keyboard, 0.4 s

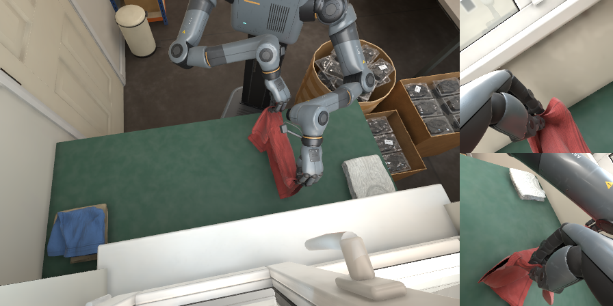R 184 781 523, -14 99 -2, 67 8 -74, 0, tips 15 44 121, 24 56 125, 6 56 124, -13 50 121. L 246 779 218, -9 96 -27, -15 25 96, 0, tips 16 -40 122, 24 -53 125, 6 -51 125, -13 -48 121. Base. Camera 974, 1 93 38, 100 -1 0

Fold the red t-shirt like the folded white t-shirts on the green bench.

R> d19 f4 w3 k1 L> d19 f4 w3 i1
